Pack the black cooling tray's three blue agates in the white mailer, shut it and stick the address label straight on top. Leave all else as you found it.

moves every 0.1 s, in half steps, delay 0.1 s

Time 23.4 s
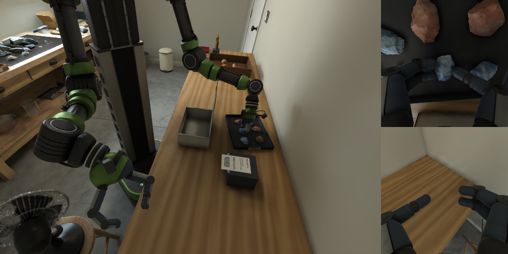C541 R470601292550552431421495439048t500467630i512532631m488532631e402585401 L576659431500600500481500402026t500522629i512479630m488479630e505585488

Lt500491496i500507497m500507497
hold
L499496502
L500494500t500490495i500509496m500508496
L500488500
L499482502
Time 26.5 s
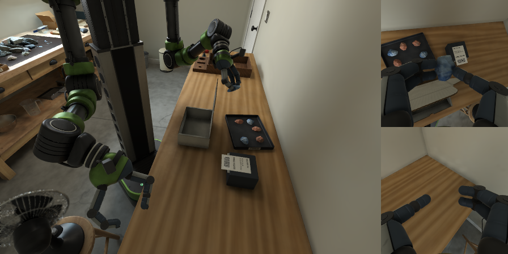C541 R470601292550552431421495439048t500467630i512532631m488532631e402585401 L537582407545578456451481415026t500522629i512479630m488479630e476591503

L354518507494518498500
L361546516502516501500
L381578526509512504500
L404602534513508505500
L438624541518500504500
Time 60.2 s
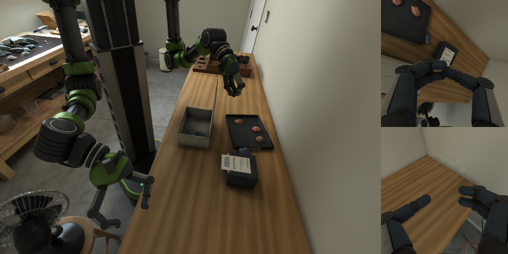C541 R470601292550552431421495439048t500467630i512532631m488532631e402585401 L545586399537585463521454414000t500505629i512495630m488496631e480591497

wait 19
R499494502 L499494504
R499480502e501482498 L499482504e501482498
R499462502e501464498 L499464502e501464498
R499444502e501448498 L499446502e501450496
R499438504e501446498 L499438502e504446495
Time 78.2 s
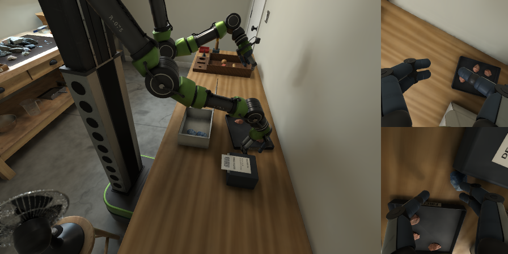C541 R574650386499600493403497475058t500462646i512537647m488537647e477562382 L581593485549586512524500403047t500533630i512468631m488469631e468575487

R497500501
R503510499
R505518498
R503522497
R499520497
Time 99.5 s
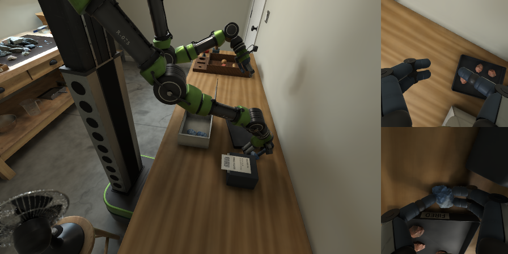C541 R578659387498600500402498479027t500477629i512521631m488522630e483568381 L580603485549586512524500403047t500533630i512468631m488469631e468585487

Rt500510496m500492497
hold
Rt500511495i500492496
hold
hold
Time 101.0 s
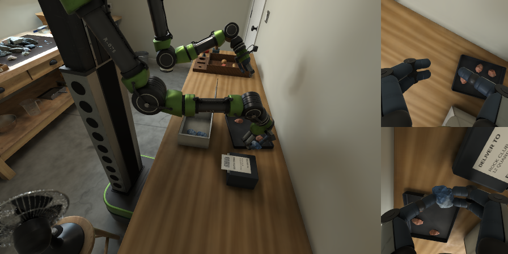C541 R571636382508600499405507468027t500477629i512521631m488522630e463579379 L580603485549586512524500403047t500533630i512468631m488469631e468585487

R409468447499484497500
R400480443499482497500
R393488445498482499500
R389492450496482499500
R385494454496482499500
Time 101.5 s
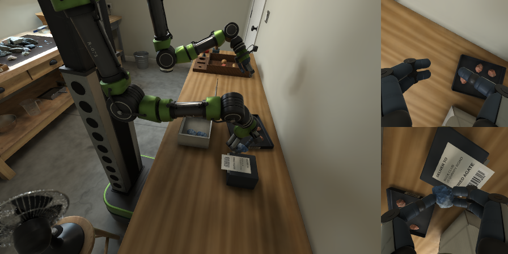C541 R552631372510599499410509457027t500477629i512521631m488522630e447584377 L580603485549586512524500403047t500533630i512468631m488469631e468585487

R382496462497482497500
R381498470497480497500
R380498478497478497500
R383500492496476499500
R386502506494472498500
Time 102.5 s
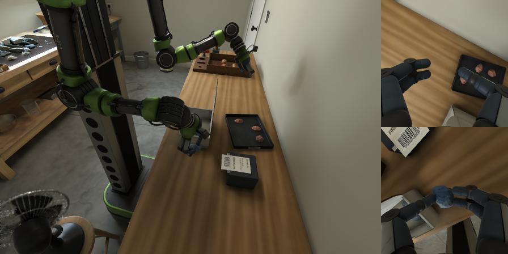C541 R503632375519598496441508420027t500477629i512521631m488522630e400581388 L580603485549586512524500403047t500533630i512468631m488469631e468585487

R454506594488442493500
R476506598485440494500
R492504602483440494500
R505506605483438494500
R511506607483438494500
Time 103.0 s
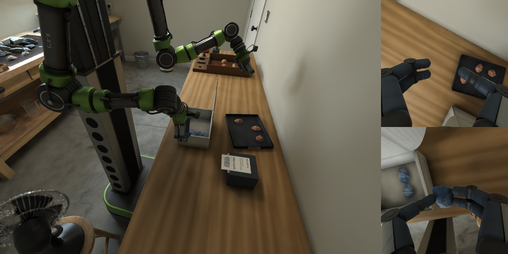C541 R498634396526596494482499402027t500477629i512521631m488522630e394580378 L580603485549586512524500403047t500533630i512468631m488469631e468585487

R519504608485440494500
R524504607485442494500
R533502611484446496500
R538504610484448496500
R545504609485454499500
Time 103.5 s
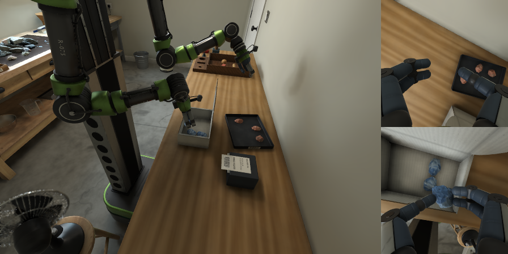C541 R504635419532595494524486404027t500477629i512521631m488522630e411584373 L580603485549586512524500403047t500533630i512468631m488469631e468585487

R547508603487458500500
R552512590489464500500
R550518572492472499500
R536514546
R518506522498492499500
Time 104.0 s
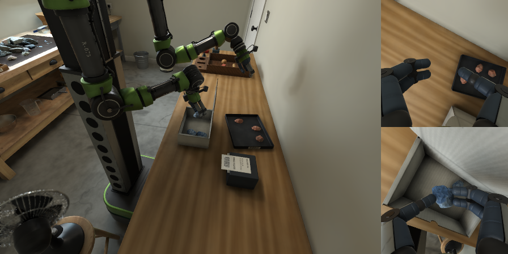C541 R514638437534594494546478414027t500477629i512521631m488522630e428586380 L581603485549586512524500403047t500533630i512468631m488469631e468585487

hold
hold
hold
R498528499
R498556499
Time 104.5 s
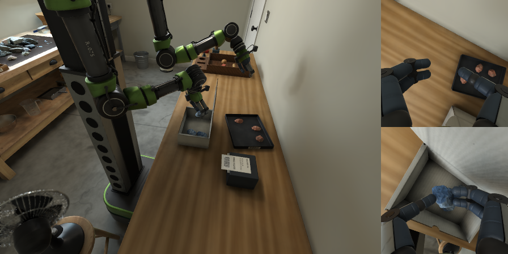C541 R516639439534594495548478415027t500477629i512521631m488522630e431585382 L580603485549586512524500403047t500533630i512468631m488469631e468585487

R498576499
R498576499
R498566499
R497554497
R497540497
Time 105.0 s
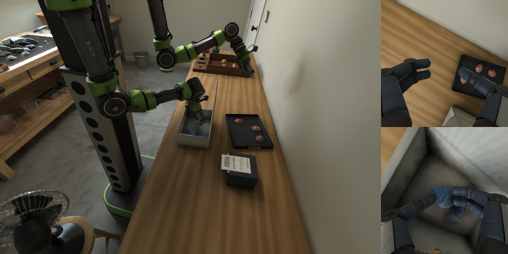C541 R516654439534594494548478415027t500477629i512521631m488522630e432585382 L580603485549586512524500403047t500533630i512468631m488469631e468585487

R496528499
R498516499
hold
hold
hold
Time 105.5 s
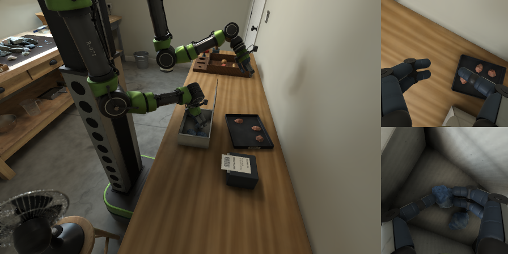C541 R516658438534594495548478415027t500477629i512521631m488522630e433585383 L580603485549586512524500403047t500533630i512468631m488469631e468585487

hold
hold
R496500499
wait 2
R498502499t500505498i500495498m500495498
Rt500499500i500499500m500499500
Rt500498500i500501500m500502500
Rt500497500i500503500m500503500
Rt500496500i500504499m500505500
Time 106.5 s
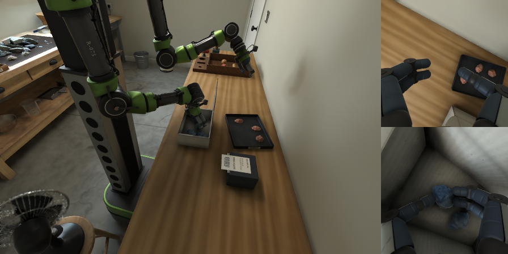C541 R516659438534594495548478415029t500476629i512522631m488522630e433585383 L580603485549586512524500403047t500533630i512468631m488469631e468585487

Rt500492500i500509499m500508500
Ri500509500m500508500
hold
Rt500497501i500503500
Rm500501500
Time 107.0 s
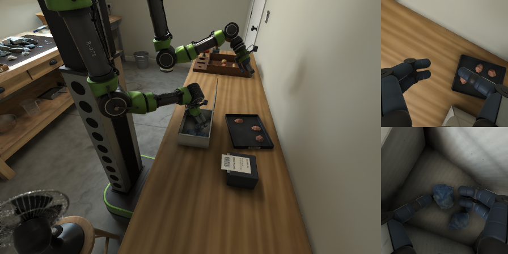C541 R516659438534594495548478415047t500468629i512532631m488532631e433585383 L580603485549586512524500403047t500533630i512468631m488469631e468585487

Rt500498501
Rt500498501
R498474499t500498501
R498428499t500498501
R496388500t500499500
R489368500501498498500t500500499
R471370504505494493500t500501499
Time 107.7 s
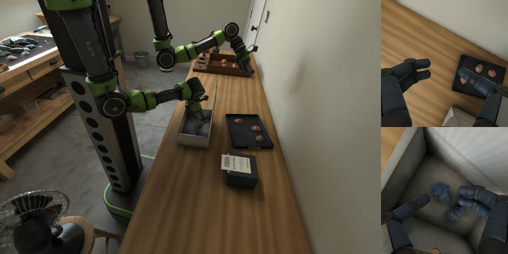C541 R516646439534594495548478415049t500466630i512532631m488532631e431586381 L580603485549586512524500403047t500533630i512468631m488469631e468585487

R440382512509488486500
R433410513509488486500
R450448509506492489500
hold
hold
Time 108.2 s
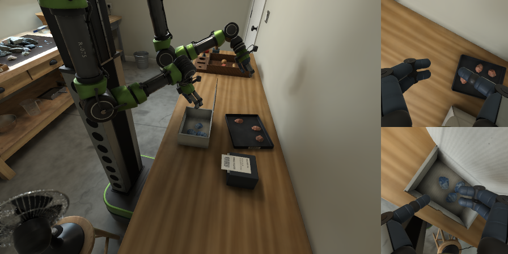C541 R507626441541591502551478417048t500467629i512532631m488532631e423585376 L580603485549586512524500403047t500533630i512468631m488469631e468585487

hold
hold
hold
hold
R496498500
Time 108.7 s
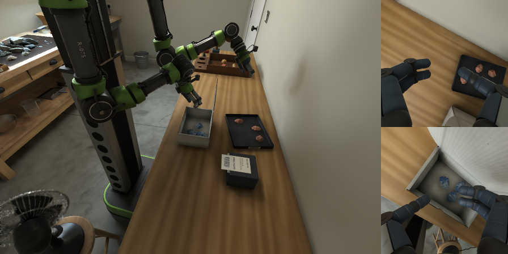C541 R506626441541591502552478417048t500467629i512532631m488532631e422585376 L581603485549586512524500403047t500533630i512468631m488469631e468585487

hold
hold
hold
B497500501
B488501503
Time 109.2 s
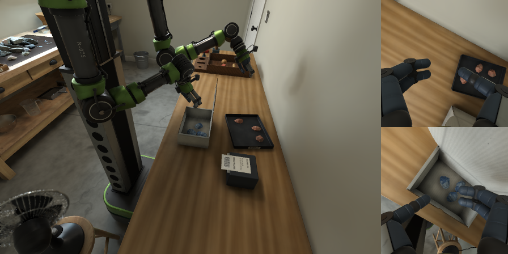C541 R506626441541591502552478417048t500467629i512532631m488532631e422585376 L580603485549586512524500403047t500533630i512468631m488469631e468585487

B474501506
B461502509
B450502511
B443502513
B438502515
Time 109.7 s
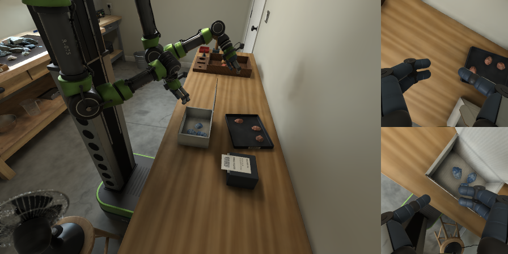C541 R485626450542591504554478419048t500467629i512532631m488532631e403585381 L557603497548586514528500404047t500533630i512468631m488469631e445585495

B437503515
B438503514
B443502513
B451501512
B462501510
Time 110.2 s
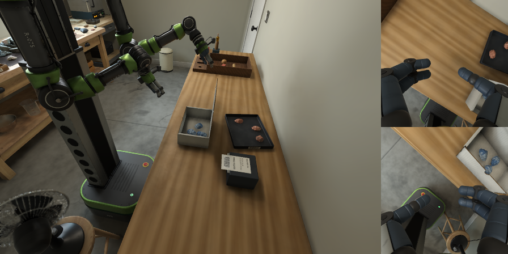C541 R454626462541591505558478422048t500467629i512532631m488532631e377585390 L524602513548586516533500405047t500533630i512468631m488469631e413585505

B474501507
R505502498 B487501503
hold
hold
hold
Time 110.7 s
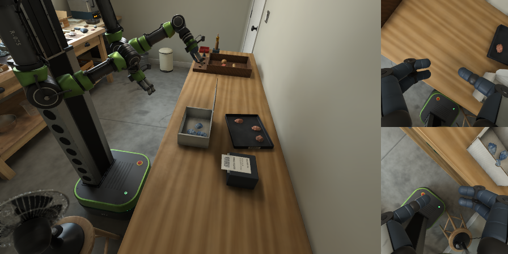C541 R447626465541591506559478423048t500467629i512532631m488532631e370585392 L517603516547586517534500406047t500533630i512468631m488468631e405585507

hold
hold
B500500500
R498504499e502506501 L496504499e502506501
R503520499e501520503 L503520499e504520501
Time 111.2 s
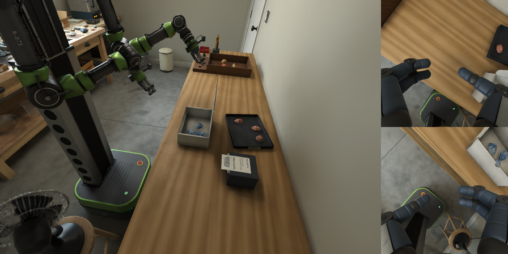C541 R447626465541591506559478423048t500467629i512532631m488532631e371586391 L517603516548586517534500406047t500533630i512468631m488468631e405585507

R503540499e502538501 L503540499e502536501
R498556499e498548499 L500554500e498548499
R496562499e498552499 L496560499e496552499
R496558499e498552499 L496556499e498552499
R496552499e500552500 L496552499e500552500
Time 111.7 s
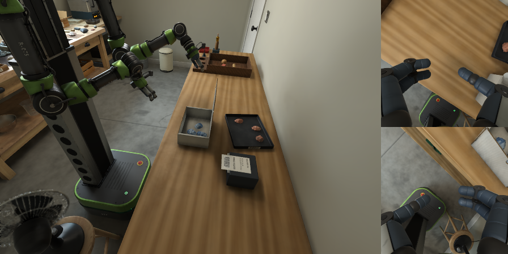C541 R447637465541591506560478423048t500467629i512532631m488532631e370595391 L517614516547586517534500406047t500533630i512468631m488468631e405594507

R498544499e502552501 L498544499e502552501
R498530499e503546503 L498530499e506544502
hold
hold
hold
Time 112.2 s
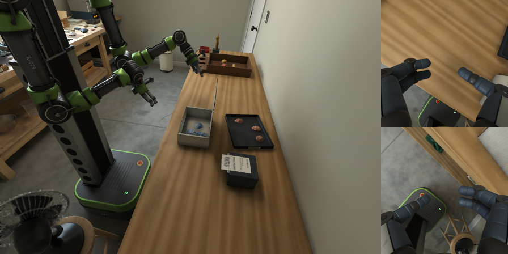C541 R447643465541591506559478423048t500467629i512532631m488532631e371603392 L517620516547586517534500406047t500533630i512468631m488468631e406602507

hold
R498500499
hold
R520486486497498490500 L508500484503516497500
R555462463493494474500 L523500457507542492500
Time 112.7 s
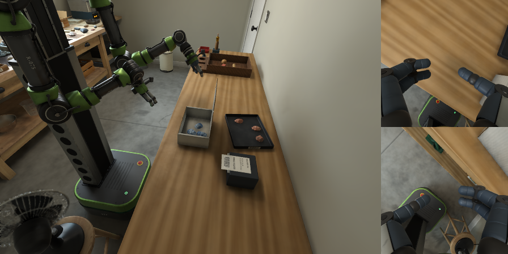C541 R448643464542591506559477423048t500467629i512532631m488532631e371603392 L518620515548586516532500405047t500533630i512468631m488468631e406602507

R586438443488490459500 L535500434508566486500
R603428432480486452500 L543500424508578479500
R608424429474482450500 L543502424505582476500
R608424428468480449500 L545502427499582474500
R608424428463480452500 L545502427493582472500
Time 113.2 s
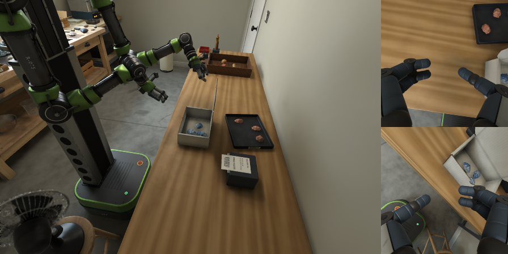C541 R468630452566575502556452433048t500467629i512532631m488532631e371603393 L526621501561579494484505401047t500533630i512468631m488468631e412601508

R610422428459480457500 L545502427487580472500
R610422430455482460500 L548502424480578473500
R610424430451484465500 L552502419471578476500
R610424428450484468500 L545500431473562481500
R612424429450486475500 L526498459481538489500
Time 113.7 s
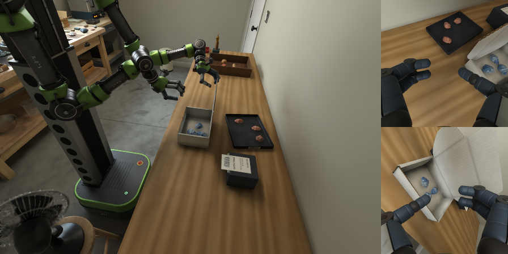C541 R495611435587548493543417465048t500467629i512532631m488532631e382603399 L538621482556561444429501429047t500533630i512468631m488468631e434593512

R610422428452490480500 L507498481
R608422429454492485500
R588434441464496488500
R554458465
R521484484
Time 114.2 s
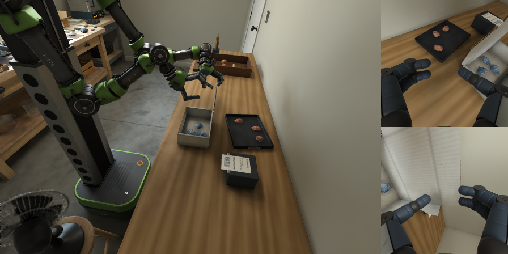C541 R517596422593535486534406494048t500467629i512532631m488532631e398600403 L539621480554557438425500434047t500533630i512468631m488468631e437592512

hold
hold
hold
R496498499
L498498499
hold
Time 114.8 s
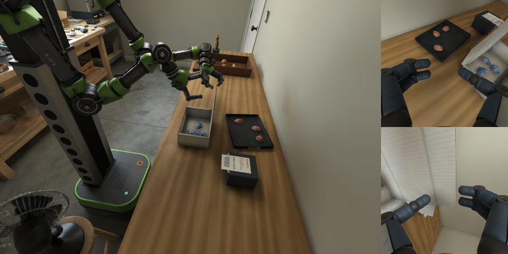C541 R517596422593534486534406494048t500467629i512532631m488532631e399600404 L539621480554557438425500434047t500533630i512468631m488468631e437592512

hold
R525498497500500511500
R550498491503500520500
R566498489505500526500 L498498499
R561508491505500526500
R541520494 L498498499
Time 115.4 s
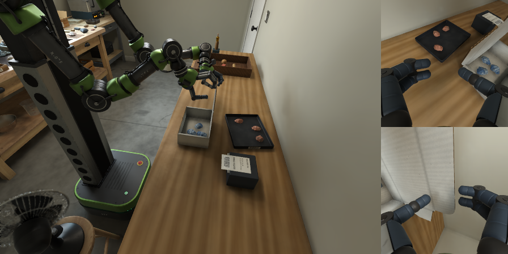C541 R527597420588546486546411493048t500467629i512532631m488532631e412595406 L539621480554557438425500434047t500533630i512468631m488468631e437592512

R518532496
R499534497499500491500
R490530498497500475500
R487522500493500461500
R485514501491500450500
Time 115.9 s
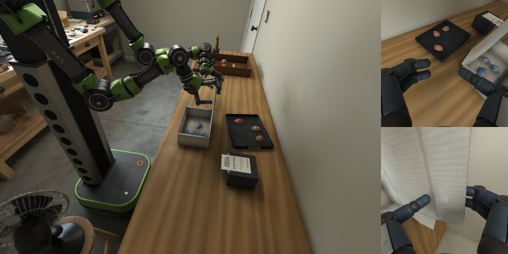C541 R529603420590542486541409493048t500467629i512532631m488532631e411596405 L539621480554557438425500434047t500533630i512468631m488468631e437592512

R484508503491500445500
R482508502491500443500
R480508501491500443500
R478510500490500443500t500500501
R478516502490500443500t500499501
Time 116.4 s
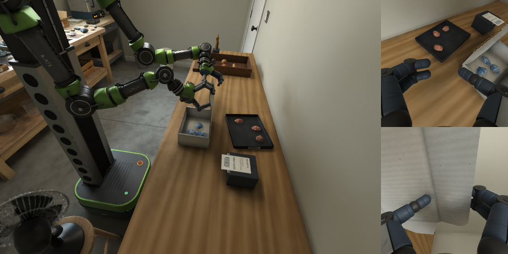C541 R526604420599499484499400500048t500468628i512533631m488533631e390602401 L539621480554557438425500434047t500533630i512468631m488468631e437592512

R478520502491498443500
R480528503492498452500m500498499
R482536504494498464500t500497502i500498499
R486540503m500497499
R491542501t500496502i500497499
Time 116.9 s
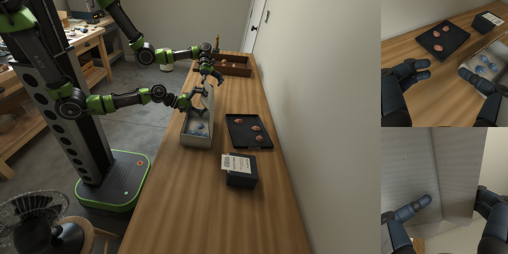C541 R522608421593467485468405505051t500467630i512535631m488535631e384603399 L539621480554557438425500434047t500533630i512468631m488468631e437592512

R494544500t500498501i500495499m500495499
R497544497499500497500t500500499m500494499
R500542496t500501499i500494499
R502540494m500493498 L498498499
R502532494i500492498m500491498
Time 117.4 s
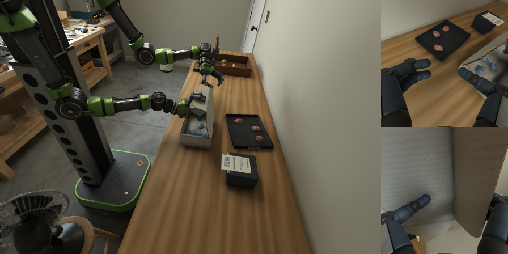C541 R521616422593465486466406505053t500467629i512537632m488537632e384602399 L539621480554557438425500434047t500533630i512468631m488468631e437592512

Ri500490497
Ri500489497m500489497
Ri500489497m500489497
Ri500489497m500489497
Ri500489497m500489497
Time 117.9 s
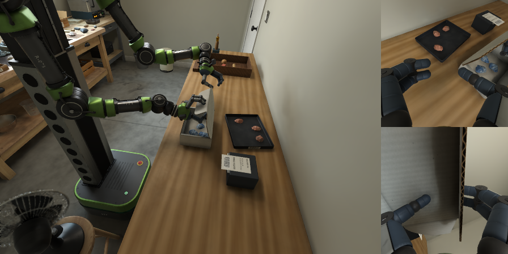C541 R522617422593465486466406505050t500467629i512534631m488534631e385602399 L539621480554557438425500434047t500533630i512468631m488468631e437592512

Rm500489497
hold
R500504496i500491497
R498494495 L500500500
R495484496m500491497
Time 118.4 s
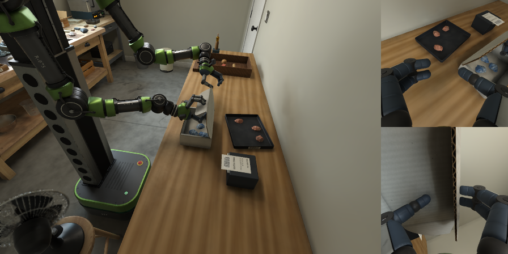C541 R521617422593465486466406505047t500467629i512531630m488531631e385602399 L539621480554557438425500434047t500533630i512468631m488468631e437592512

R498474495m500492497 L499498502
R500470494499502502500
R505468493500502504500i500497499m500496498
R507468494502502511500i500499500m500498499
R507466494503502520500i500501500m500501500
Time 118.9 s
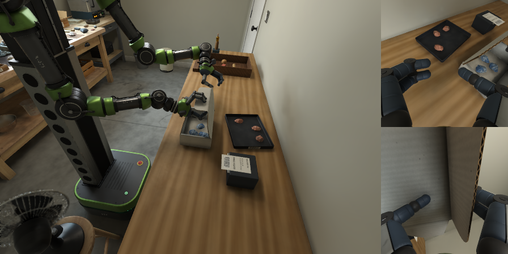C541 R522612421593467486468405505042t500467629i512526629m488526629e384603399 L539621481554557438425500434047t500533630i512468631m488468631e437592512

R496466499505500526500i500502501m500502501
R478462502504500518500i500505502m500503501
R459456506i500505501m500504501
R450452507i500504501m500505501
R442452506502500501500m500504501
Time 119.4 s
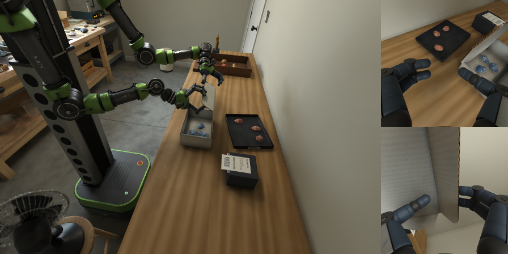C541 R518603422597480485480402503046t500467629i512531630m488529630e380603398 L539621481554557438425500434047t500533630i512468631m488468631e437592512

R422464496507504505500
R414478478518508513500i500501500
R436496444540514526500
R468510415559516537500
R495520404571514544500
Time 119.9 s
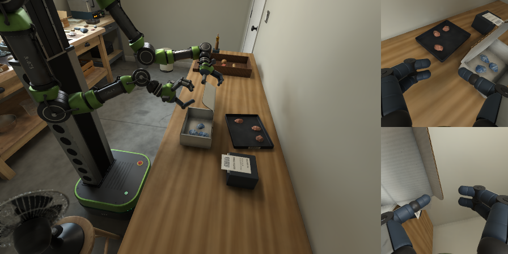C541 R504600414597497476493401485048t500467629i512532631m488532630e370603394 L539621481554557438425500434047t500533630i512468631m488468631e437592512

R509526407576506548500
R516530412579500547500
R521532416582492544500
R527536416583486540500
R536538415582480537500
